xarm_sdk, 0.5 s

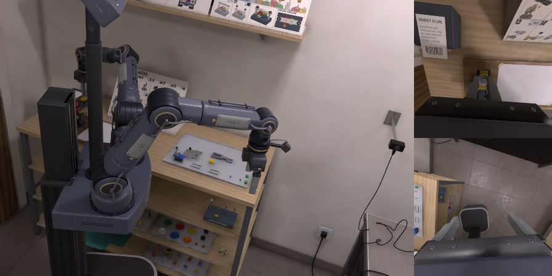R 528 -188 360, 0 0 -100, 0 -100 0, 110. L -246 689 165, 0 0 -100, 93 -38 0, 19. Base. Camera 272 -1218 1136, 7 85 -52, 99 -1 13
right.set_servo_cartesian([527.6, -188.1, 359.7, 179.9, 0.0, -0.1])
right.set_gripper_position(850)
left.set_servo_cartesian([-246.2, 688.8, 165.3, -179.9, 0.1, 67.9])
left.set_gripper_position(147)
base.move(0.0, 0.0, 0.0)

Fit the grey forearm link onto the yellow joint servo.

right.set_servo_cartesian([527.5, -188.5, 359.6, 180.0, 0.0, -0.1])
left.set_servo_cartesian([-221.1, 679.9, 202.5, -180.0, 0.0, 70.9])
left.set_gripper_position(372)
base.move(0.1, -0.1, 0.0)
